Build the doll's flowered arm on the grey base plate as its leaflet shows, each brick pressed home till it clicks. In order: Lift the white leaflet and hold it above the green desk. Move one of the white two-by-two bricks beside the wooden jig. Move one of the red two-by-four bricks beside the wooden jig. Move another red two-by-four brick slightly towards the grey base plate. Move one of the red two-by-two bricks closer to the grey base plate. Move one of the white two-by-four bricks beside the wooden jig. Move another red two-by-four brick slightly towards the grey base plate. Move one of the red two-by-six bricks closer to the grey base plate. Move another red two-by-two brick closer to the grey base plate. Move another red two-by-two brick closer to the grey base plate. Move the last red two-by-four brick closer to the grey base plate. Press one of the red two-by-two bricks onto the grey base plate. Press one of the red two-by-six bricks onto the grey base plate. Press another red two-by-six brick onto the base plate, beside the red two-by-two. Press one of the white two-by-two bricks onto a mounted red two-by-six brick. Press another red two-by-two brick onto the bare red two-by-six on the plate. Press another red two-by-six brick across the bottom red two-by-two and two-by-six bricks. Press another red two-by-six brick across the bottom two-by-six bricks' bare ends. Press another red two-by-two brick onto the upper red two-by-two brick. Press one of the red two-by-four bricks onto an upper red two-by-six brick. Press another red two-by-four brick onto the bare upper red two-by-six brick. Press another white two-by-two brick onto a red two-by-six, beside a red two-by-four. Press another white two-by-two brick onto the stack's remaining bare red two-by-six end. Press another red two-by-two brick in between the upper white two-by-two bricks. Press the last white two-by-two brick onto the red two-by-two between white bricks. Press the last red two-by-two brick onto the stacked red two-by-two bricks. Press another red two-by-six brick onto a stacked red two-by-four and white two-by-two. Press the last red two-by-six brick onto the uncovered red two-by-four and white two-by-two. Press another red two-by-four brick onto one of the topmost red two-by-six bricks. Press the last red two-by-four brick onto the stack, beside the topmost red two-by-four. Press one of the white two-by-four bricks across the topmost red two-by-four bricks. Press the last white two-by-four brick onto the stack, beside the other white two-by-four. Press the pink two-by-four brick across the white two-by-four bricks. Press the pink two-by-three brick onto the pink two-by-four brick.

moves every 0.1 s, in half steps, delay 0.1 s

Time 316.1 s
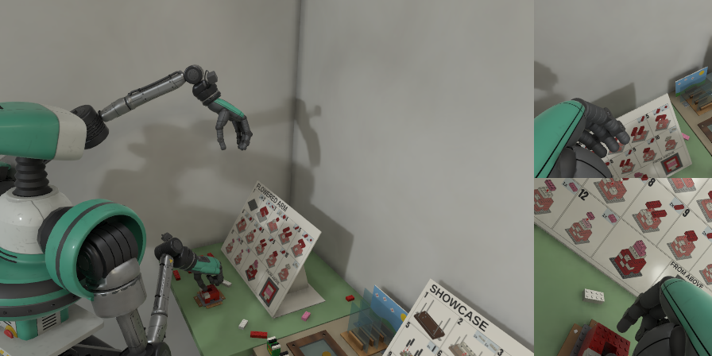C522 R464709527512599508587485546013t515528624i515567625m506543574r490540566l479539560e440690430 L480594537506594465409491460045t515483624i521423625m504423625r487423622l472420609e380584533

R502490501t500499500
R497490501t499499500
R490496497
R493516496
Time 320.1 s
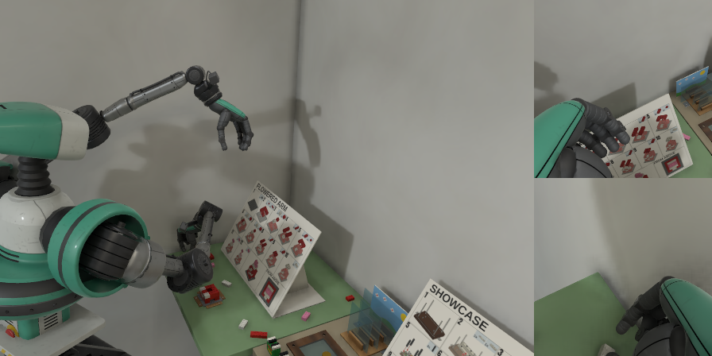C522 R438711579499600501424499564011t515528624i515565625m506543574r490540566l479539559e456664483 L481595537505594465409490460045t515483624i521423625m504423625r487423622l472420609e380584533

R508510498500504500500
R505514499
R503516499
R500520500
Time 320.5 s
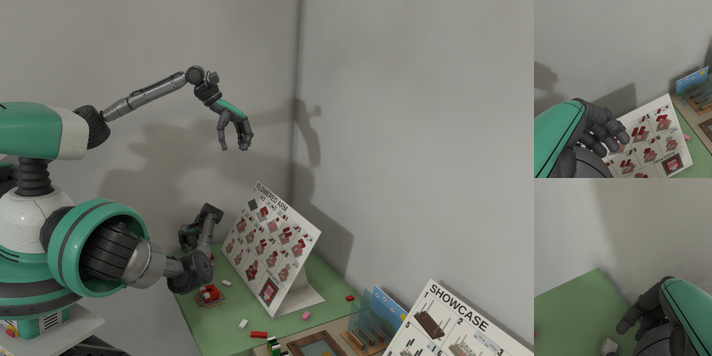C522 R439713579499600501425499566011t515528624i515565625m506543574r490540566l479539559e456664482 L481595537505593465409490460045t515483624i521423625m504423625r487423622l472420609e380584533

R498524499
R498518499
R500510500
hold
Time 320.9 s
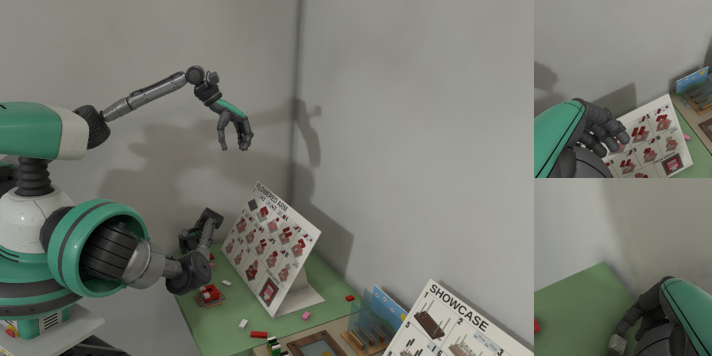C522 R439718579499600501425499566011t515528624i515565625m506543574r490540566l479539559e454665482 L481595538505593465409490460045t515483624i521423625m504423625r487423622l472420609e380584533

R500502500
hold
Rt500501500
Rt500503500i500497500
Rt500505500i500495500
R497502501i500495500
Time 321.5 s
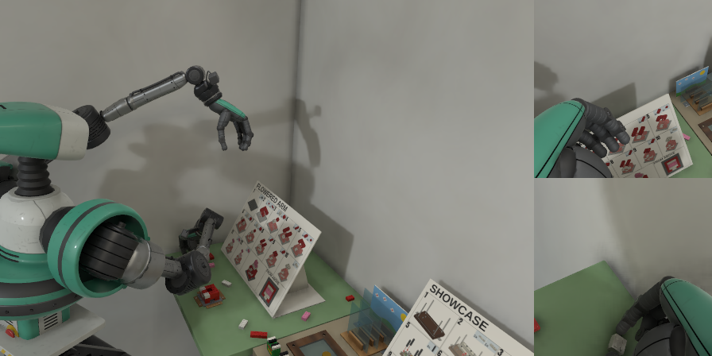C522 R439718579499600501425499566008t515530624i515562626m506543574r490540566l479539559e454665482 L481595537505594465409490460045t515483624i521423625m504423625r487423622l472420609e380584533

Rt500505500i501495500
Rt500502500
Rt501504499i501496499
R500504500t501509497i501492497m500500497r500500498l500500498
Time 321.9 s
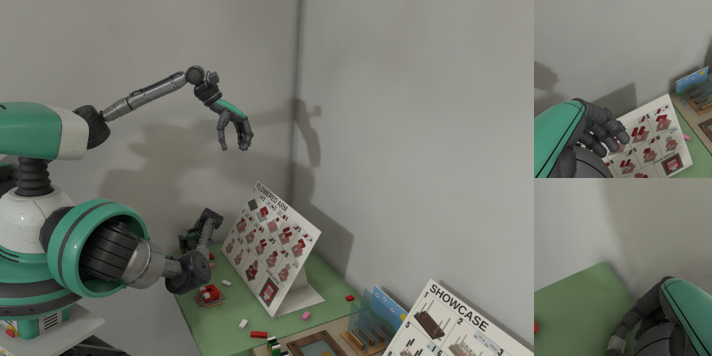C522 R439718579499600501425499566005t515531625i516559626m506543574r490540566l479539559e454665482 L481595537505594465409490460045t515483624i521423625m504423625r487423622l472420609e380584533

Rt501512496i501489496r500500497l501500497
Rm500500497
Rt501512497m500500497r500500497l501501497
Rm500500497r500500497
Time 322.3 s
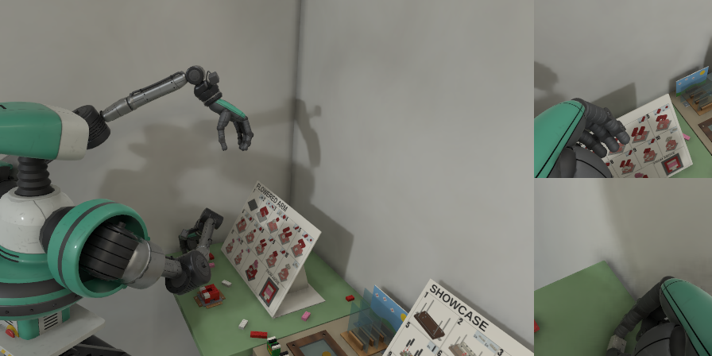C522 R439718579499600501425499566004t515532624i516558625m506544570r490540562l479539556e454665483 L481595537505594465409490460045t515483624i521423625m504423625r487423622l472420609e380584533

R498500499m500500497l500500498
R499484497500506500500m500500497r500500497l500500498
R501466494500516500500
R510456480502532501500i502489496m500500497r500501497l500501498
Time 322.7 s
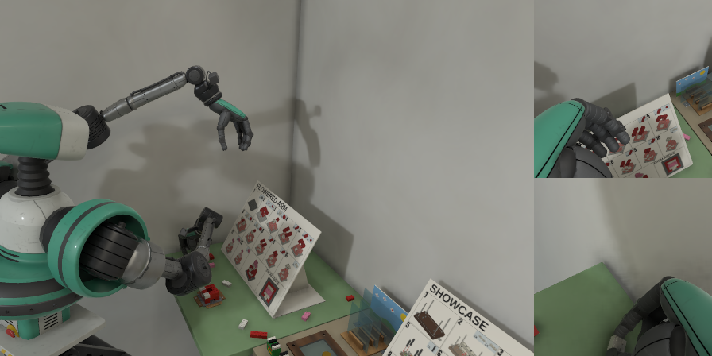C522 R439715578499600501428499570004t515533624i516558625m507544567r490540559l479540553e456666480 L481595538505593465409490460045t515483624i521423625m504423625r487423622l472420609e380584533

R514458462501548503500
R520470447499558502500m500500497l500501498
R522482441499560502500m500501498r499501499
R523490439499558502500
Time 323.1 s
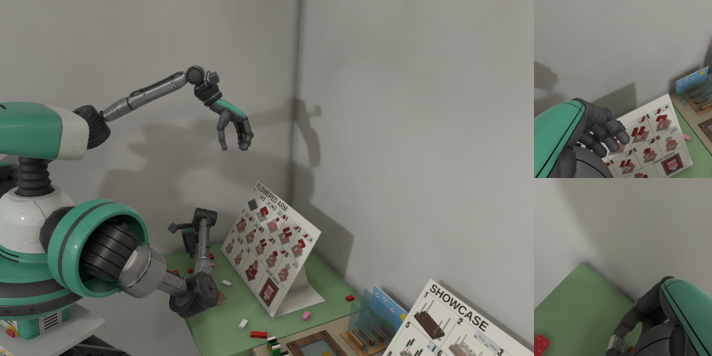C522 R443708569499600502460498592004t515533624i516558625m507544564r490541557l478541551e461674465 L481595537505593465409490460045t515483624i521423625m504423625r487423622l472420609e380584533

R523494439499558502500
R525496438497560501500r500501499l500501500
R525498438497560501500
R525498438497558501500
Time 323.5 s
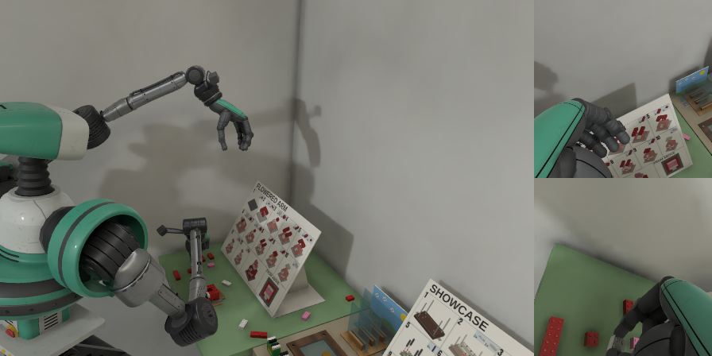C522 R448707556500600502503498600004t515533624i516558625m507545563r490542556l478542551e461680450 L481595537505593465409490460045t515483624i521423625m504423625r487423622l472420609e380584533

R524498437497558501500
R524498437497560501500
R525498438498560499500
R524498440497558501500
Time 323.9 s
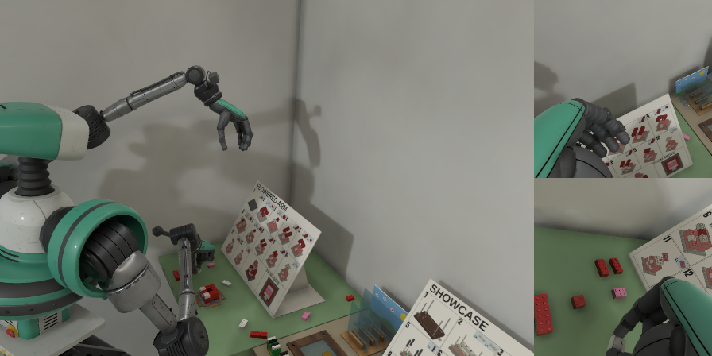C522 R452706544500600503539498592004t515533624i516558625m507545563r490543556l478542551e458683441 L481595537505593465409490460045t515483624i521423625m504423625r487423622l472420609e380584533

R524498440496558500500
R524502437496560500500
R524504440497558501500
R519510453497548501500
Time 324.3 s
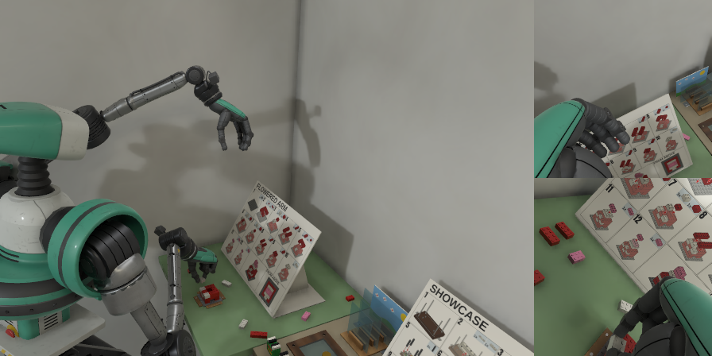C522 R457706529501600503578498563004t515533624i516558625m507545563r490543556l478542551e450687433 L481595537505593465409490460045t515483624i521423625m504423625r487423622l472420609e380584533

R512516468496536500500
R505514484497520498500
R500508496498508499500
R500502500t502512496i501490497
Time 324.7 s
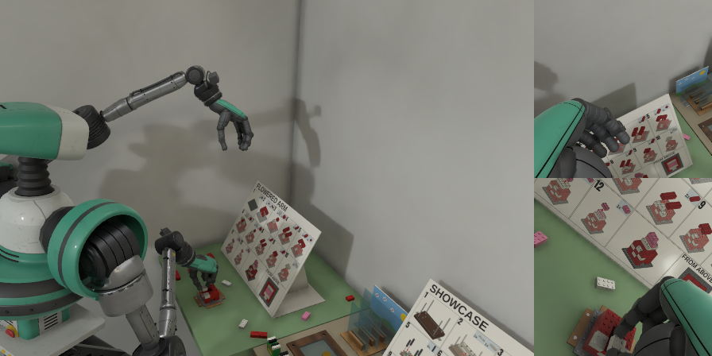C522 R459708525501600502587498549002t515534624i516556625m507545563r490543556l478542551e446688432 L481595537505593465409490460045t515483624i521423625m504423625r487423622l472420609e380584533

hold
Rt501502499i500501500
Rt500499501
R500502500t499497501i500501500
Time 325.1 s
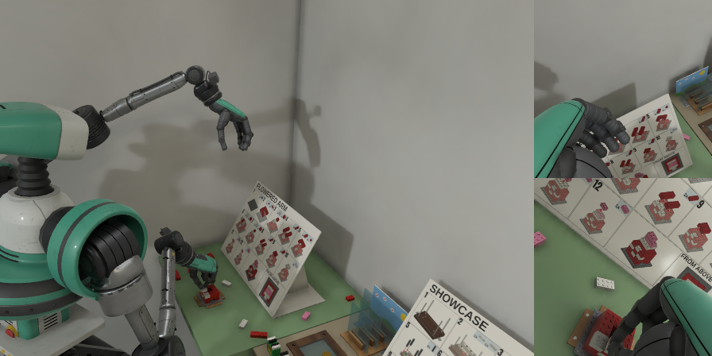C522 R459708525501600502587498549000t516537623i517554624m507545563r490543556l478542551e446688432 L481595537505594465409490460045t515483624i521423625m504423625r487423622l472420609e380584533

Rt499496501i500502500
Rt500496500i500503500
Rt500496500i500504500
Rt500495500i499504500
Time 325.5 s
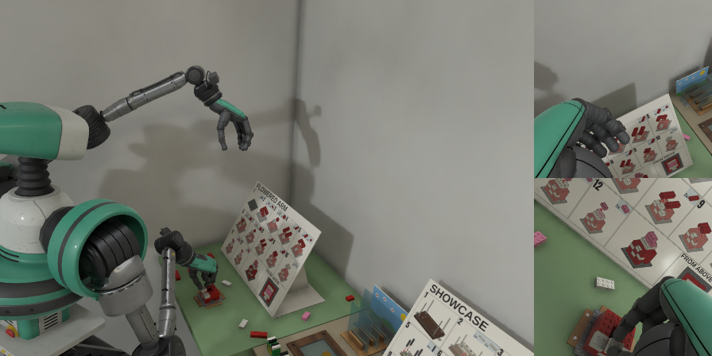C522 R459708525501600501587498549003t515533623i517556623m507545563r490543556l478542551e446688432 L481595537505593465409490460045t515483624i521423625m504423625r487423622l472420609e380584533

hold
R500498500t500497500
R500496500t500499500
R500494500t500501501i500501501m500500501r500500501l500500501
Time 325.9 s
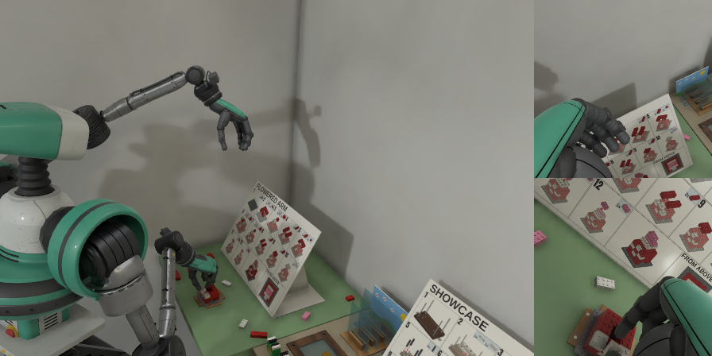C522 R459708525501600501587498549008t515529623i516559623m507545563r490543556l478542551e446688432 L481595537505593465409490460045t515483624i521423625m504423625r487423622l472420609e380584533

R503494499498494499500t500500501i499503502m500500502r500500503l501498503
R504496498497490501500i499504501m500499507r500499503l501497504
Ri499504501m500499505r500498506l500499504
R500498500500498500500m500498505l500500503
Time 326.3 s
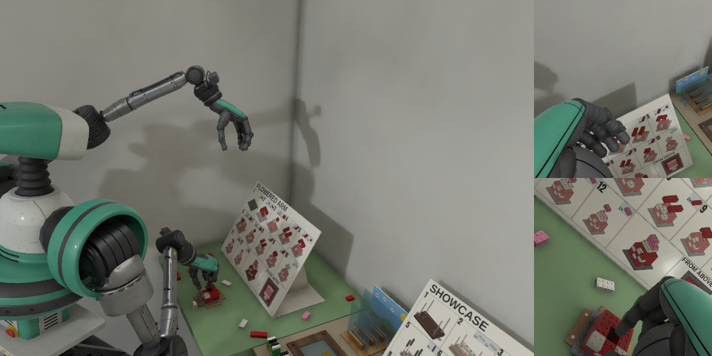C522 R460707525501600500585499553009t515529624i515563625m507544569r490541560l478540555e448688432 L481595537505594465409490460045t515483624i521423625m504423625r487423622l472420609e380584533

Rm500499504r500500504l500500503
Rr500500502
R498500499500496500500r500500502l500500502
R495500492501474503500m499501502r500500502
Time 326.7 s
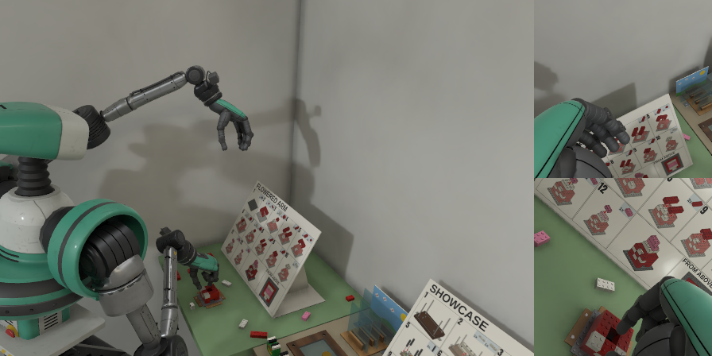C522 R459707525501600500584499554009t515529624i515565626m507542572r490541564l478540558e448688432 L481595537505593465409490460045t515483624i521423625m504423625r487423622l472420609e380584533

R491498488501452505500r500500502l501500501
R490498485503442507500
R489502484502440508500l501499501
R489504484502440508500
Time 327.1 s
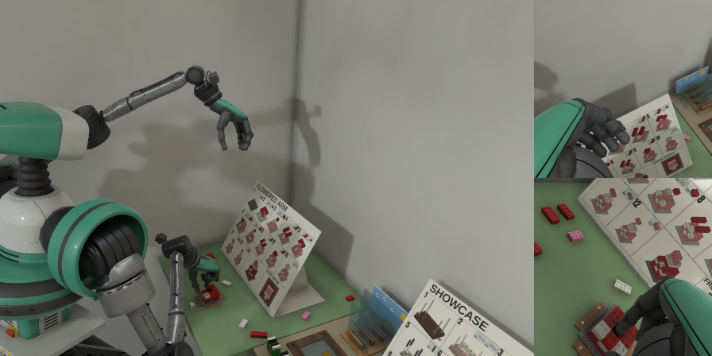C522 R457707522496600500558502582010t515529624i515565626m506543574r490541566l479540559e455684421 L481595537505594465409490460045t515483624i521423625m504423625r487423622l472420609e380584533

R488504486502440508500
R488506486502440508500e552458461
R488506486504438509500e551456470
R489506487504438509500
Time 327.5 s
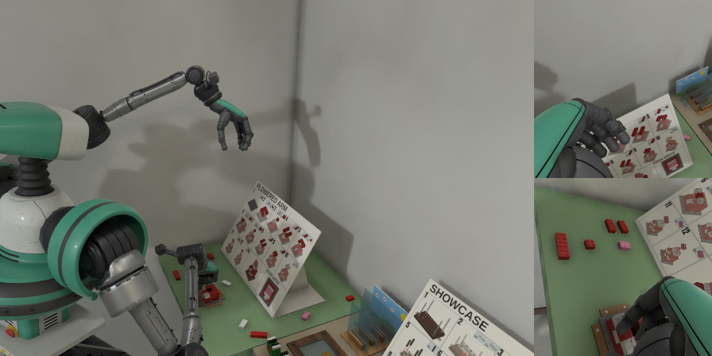C522 R454708519491600498517504599010t515529624i515565626m506543574r490540566l479539560e465676413 L481595537505593465409490460045t515483624i521423625m504423625r487423622l472420609e380584533

R488506486502440508500
R489506487502440508500
R488508488502440508500
R490510489502440508500
